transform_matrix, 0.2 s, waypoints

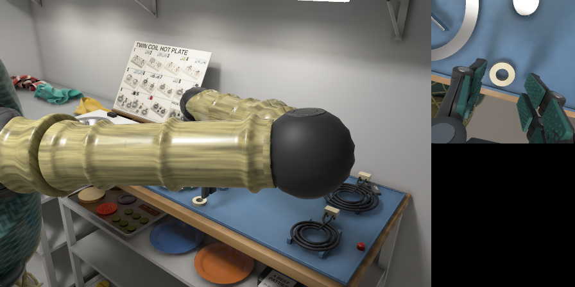R 505 -294 925, 0 0 -100, 1 -100 0, 53. Base. Camera -146 -884 1444, 71 58 -41, 63 -77 0
matrix: 1.000 0.007 0.001 0.505 0.007 -1.000 -0.003 -0.294 0.001 0.003 -1.000 0.925; gripper: 0.053
base: 0.000 0.000 0.000

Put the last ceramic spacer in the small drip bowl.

matrix: 1.000 -0.002 0.000 0.506 -0.002 -1.000 -0.002 -0.294 0.000 0.002 -1.000 0.925
